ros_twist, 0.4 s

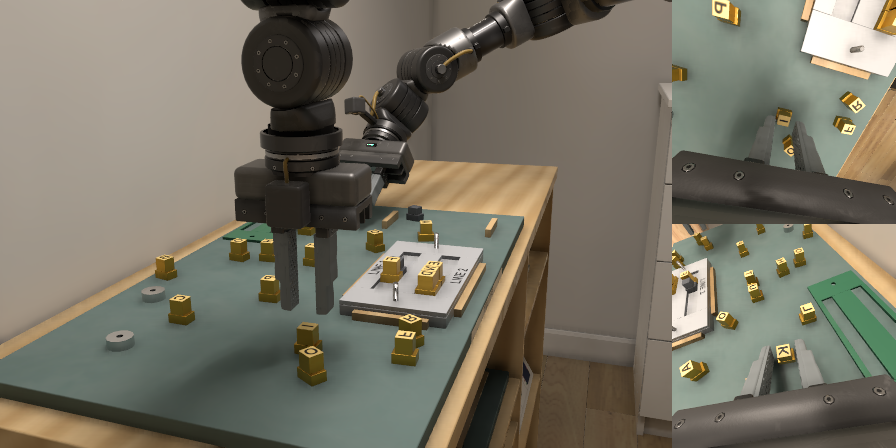R 574 -159 43, 7 78 -62, 100 -10 0, 28. L 444 223 70, 1 0 -100, -99 -10 -1, 23. Base. Camera 165 732 307, 42 -86 -28, -90 -43 -3

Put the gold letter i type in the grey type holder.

right_twist: {linear: {x: -0.007, y: -0.065, z: 0.068}, angular: {x: 0.00, y: 0.00, z: 0.00}}
right_gripper: {position: 0.028}
left_twist: {linear: {x: 0.000, y: 0.000, z: 0.000}, angular: {x: 0.00, y: 0.00, z: 0.00}}
left_gripper: {position: 0.023}
cmd_vel: {linear: {x: 0.000, y: 0.000}, angular: {z: 0.000}}
